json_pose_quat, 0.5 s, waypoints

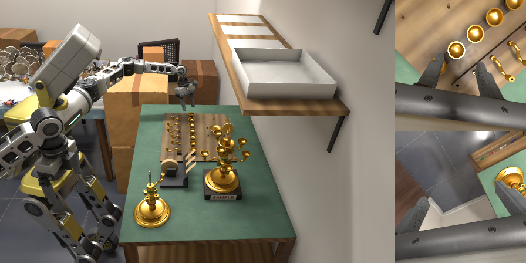R 279 -319 348, 0 0 -100, 0 100 0, 110. L 430 574 111, 29 -23 -93, -61 -79 0, 53. Base. Camera 735 -818 966, -14 80 -58, 98 21 5
{"right": {"position": [0.279, -0.319, 0.348], "rotation": [0.000, 0.000, 1.000, 0.000], "gripper": 0.110}, "left": {"position": [0.430, 0.574, 0.111], "rotation": [0.061, 0.930, -0.315, 0.178], "gripper": 0.053}, "base": [0.000, 0.000, 0.000]}

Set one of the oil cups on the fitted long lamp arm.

{"right": {"position": [0.280, -0.319, 0.348]}, "left": {"position": [0.431, 0.624, 0.075], "rotation": [0.056, 0.936, -0.297, 0.182]}}
